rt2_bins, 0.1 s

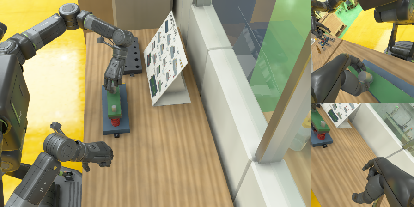R 372 -273 218, 0 0 -100, 91 42 0, 47, tips 15 4 124, 15 90 125, 6 43 74, -10 40 66, -21 39 60. L 429 158 159, 0 1 -100, 48 88 0, 30, tips 15 -24 124, 25 -69 126, 6 -69 125, -10 -43 56, -22 -42 51. Base. Camera 476 -871 1163, 10 67 -74, 99 -13 1

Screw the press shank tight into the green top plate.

0 128 128 128 128 128 128 129 128 128 128 128 128 128 128 128 128 128 128 128 128 128 128 128 128 128 128 128 167 153 128 128 128 128 128 128 128 128 128 128 128 129 128 128 129 128 128 128
